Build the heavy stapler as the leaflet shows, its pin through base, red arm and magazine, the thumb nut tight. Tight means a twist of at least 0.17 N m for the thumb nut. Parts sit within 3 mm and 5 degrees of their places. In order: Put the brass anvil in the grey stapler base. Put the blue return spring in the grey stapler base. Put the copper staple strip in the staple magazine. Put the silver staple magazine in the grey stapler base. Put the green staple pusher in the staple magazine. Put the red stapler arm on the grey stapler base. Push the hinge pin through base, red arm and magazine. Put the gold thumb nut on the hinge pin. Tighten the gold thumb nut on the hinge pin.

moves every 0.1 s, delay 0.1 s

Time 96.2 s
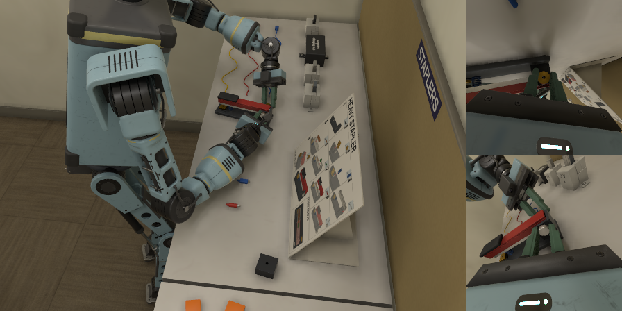C546 R528760547534526590580543458020e459745440 L534762558499560420584458467022e467706630

R499500500501501504500 L499500501499500495500
R499500500495498489500 L499500501503500507500
R500500500491494475500e515495486 L499501501507501516500
R501500500487491466500 L498501501509501522500
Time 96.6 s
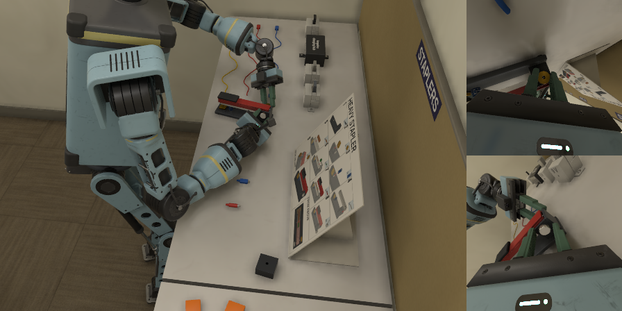C546 R528760547534526590574552457034e456746442 L534762558504558418581450469022e464707632

R501500499486490463500 L499500500509500524500
R500500500486489463500 L499500500509500524500
R500501500486489464500 L498500500510500523500
R501500500486489463500 L499500500510501524500
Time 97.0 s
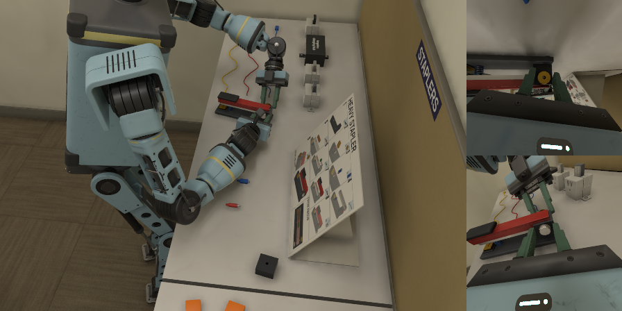C546 R528760547535526590594498465034e466743434 L534762559482566427592485464034e475702625

R500500500486490463500 L499500501509501524500
R500500500487490465500 L499500500509500523500
R500499500490492472500 L499500500508500518500
R501500500493495482466 L499500500505500512466
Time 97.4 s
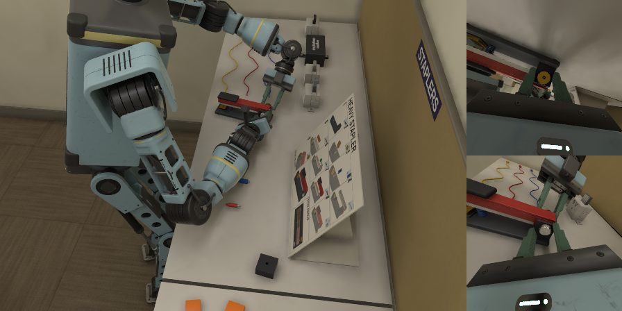C546 R528760547535526590581443485034e473739430 L533762559458565437590523464034e486699610

R500500500499499498500 L500500501500500501500
R499500500505503513500 L500500500496500489500
R499500500511508530500 L501501501492500479500
R499500500516512543500e481511509 L501500500489500473500
